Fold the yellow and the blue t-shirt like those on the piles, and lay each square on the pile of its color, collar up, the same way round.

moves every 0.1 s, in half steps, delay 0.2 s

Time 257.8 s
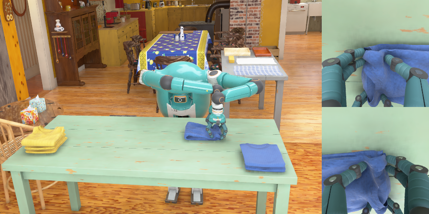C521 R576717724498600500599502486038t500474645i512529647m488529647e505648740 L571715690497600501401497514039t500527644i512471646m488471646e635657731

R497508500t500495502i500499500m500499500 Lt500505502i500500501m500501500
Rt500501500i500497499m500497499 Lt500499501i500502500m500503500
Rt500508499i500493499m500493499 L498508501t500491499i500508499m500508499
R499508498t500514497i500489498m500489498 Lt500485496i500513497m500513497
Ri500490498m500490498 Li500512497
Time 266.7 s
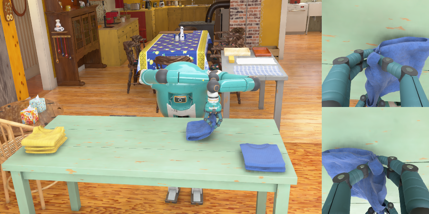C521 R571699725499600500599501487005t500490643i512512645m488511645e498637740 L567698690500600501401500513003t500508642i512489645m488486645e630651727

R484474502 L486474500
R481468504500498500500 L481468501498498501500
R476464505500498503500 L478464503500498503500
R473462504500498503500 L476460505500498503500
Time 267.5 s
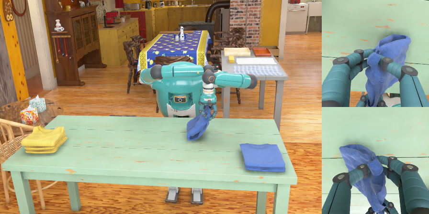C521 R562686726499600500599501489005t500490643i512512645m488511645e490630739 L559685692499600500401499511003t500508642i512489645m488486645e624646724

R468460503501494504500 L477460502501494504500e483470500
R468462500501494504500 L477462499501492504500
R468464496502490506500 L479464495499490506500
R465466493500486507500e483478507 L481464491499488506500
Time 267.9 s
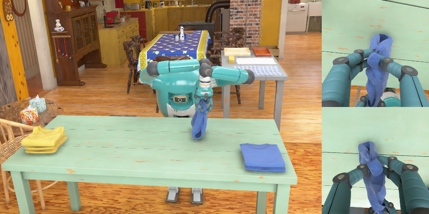C521 R555676727495600500600505494005t500490643i512512645m488511645e485625740 L553675692496600501400496506003t500508642i512489645m488486645e619639724

R464466487500484507500 L482464486499484506500
R462466481500480507500 L485466482500480507500
R460468474500478507500i500485494 L485468476499478508500
R459468470499476508500 L488468472499476508500m500515494
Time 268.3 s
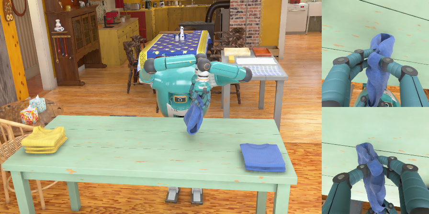C521 R547668725491600500600509504004t500490643i512512645m488511645e481621742 L549667690492600500400492496003t500508642i512489645m488486645e615635723

R458470468497476510500 L489472471499474508500
R459472466497474510500t500518491 L490474473497474507500
R459474463499474508500 L489474471496474508500m500515494
R459478463499474508500e485490506 L489476471496474508500
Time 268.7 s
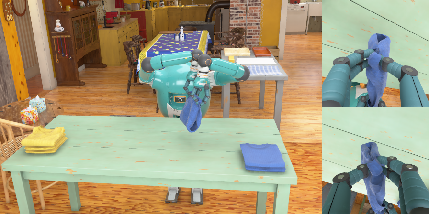C521 R538661718485599497597515521004t500490643i512511645m488511645e477619742 L546660684486599497403485478003t500508642i512490645m488487645e612633723

R461480462496474508500e485476513 L490480473496474508500
R462482461494476509500e486476515 L490484473496476508500t500484492
R465484464496478508500 L489486474496476508500
R465488464496478508500m500485494 L490488475496478508500
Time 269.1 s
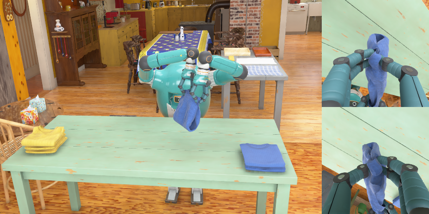C521 R529656709481598492589521540004t500490643i512511645m488511645e474616744 L543655678481598491411479460003t500508642i512490645m488487645e609631722

R466490463496478508500 L490488475493478507500m500515494
R468488461494478509500i500485494 L490488475493478507500
R468488461494478509500 L488490476495478506500
R469490460493478507500 L488492476495478506500
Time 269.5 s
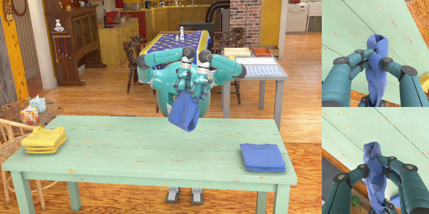C521 R521653701477596485580527554004t500490643i512511645m488511645e471615744 L541652672477596484420472446003t500508642i512490645m488487645e607630722

R468492459493480507500 L489490474493480507500
R468492459493480507500 L489490474493480507500
R470492458495478506500 L490492475493480507500
R470492455495478506500e485500503 L489492474492478506500
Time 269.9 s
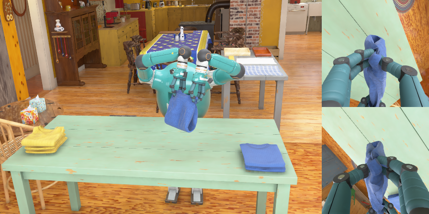C521 R514651691475594476568534565004t500490643i512511645m488511645e468615744 L538650666476594476432466435003t500508642i512490645m488487645e605629722

R472492454492480506500e485498503 L488494472492478506500
R472492454490480507500e485500503 L489494474492480506500
R472496454492480506500 L489494474492480506500
R475494454492480506500 L489496474492480506500
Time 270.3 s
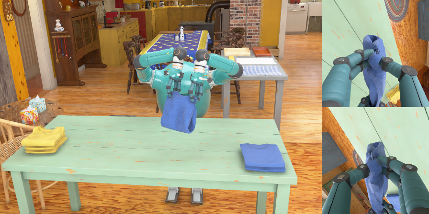C521 R508649681476592468555540573003t500490643i512511645m488510645e466616744 L536648660476591467445459427002t500508642i512490645m488487645e602628722

R477496457491480504500 L489496474491480504500m500515494
R479498461491482504500 L491498477492482503500
R482498464493486505500 L491498480492486503500
R485498469495488503500 L495498482493488505500
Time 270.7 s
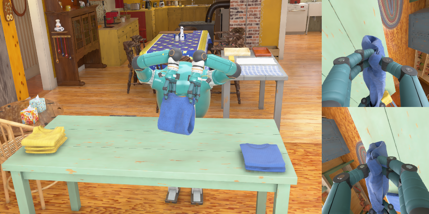C521 R503648671478588459542547578003t500490643i512511645m488510645e463617744 L533647654478588458458453423002t500508642i512490645m488487645e599628721

R489500474494490502500 L495498486495488503500
R489498478494492502500 L494500487496490501500
R490498483497494502500 L495500489496494501500
R495500489498494501500 L500500493497496502500
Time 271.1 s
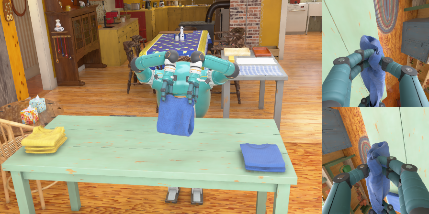C521 R500648663480586453533551579003t500490643i512511645m488510645e461619743 L532647650480586452467448421002t500508642i512490645m488487645e596628721

R501502494 L502500496
R499500498 Li500513495
hold
hold
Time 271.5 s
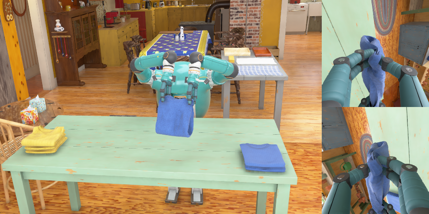C521 R499648660482585450529553580003t500490643i512511645m488510645e461620742 L531647648481584450470446421002t500508642i512490645m488487645e595628721

R500500500 Li500513494
Lt500483492m500515494
B500502501
B501505502
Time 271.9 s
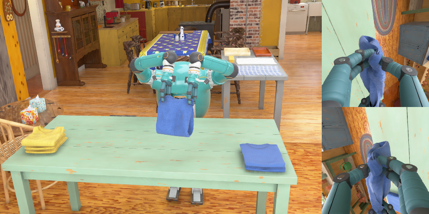C521 R498648660482585450530553580003t500490643i512511645m488510645e461620742 L531647648481584450470446421002t500508643i512491645m488488645e595628721

Lt500483491i500514494m500516493 B501509504
B501514505
B502518507
L503500500 B502521508
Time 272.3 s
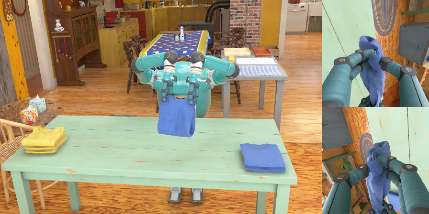C521 R501648660482585450529553580003t500490643i512511645m488510645e464620741 L534647648482584450471446421002t500508643i512490645m488487646e598628720

B502525510
B503528511
B503530512
B503532513
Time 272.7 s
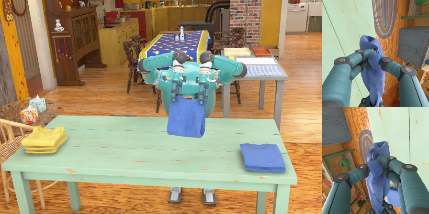C521 R514648657483585450527553580003t500490643i512511645m488510645e475620738 L547647646483584449473446420002t500508643i512490645m488487646e610628720

B504534514
B504536515
B504537515
B503537515
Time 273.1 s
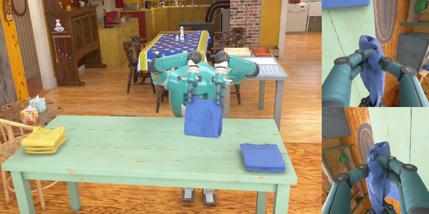C521 R535648653485585449524553581003t500490643i512511645m488510645e492620732 L568647643485584448476446419002t500508643i512490645m488487646e628628719

B503537515
B504537515
B504536514
B503534514
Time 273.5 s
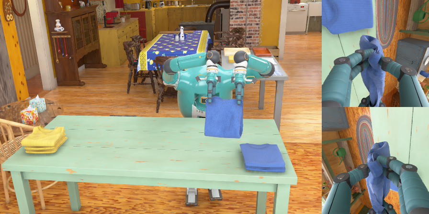C521 R560648649488585449520553583003t500490643i512511645m488510645e513620726 L594647641487584448480446418002t500508643i512490645m488487646e649628720

B503532513
B503530512
B503527511
B503524510
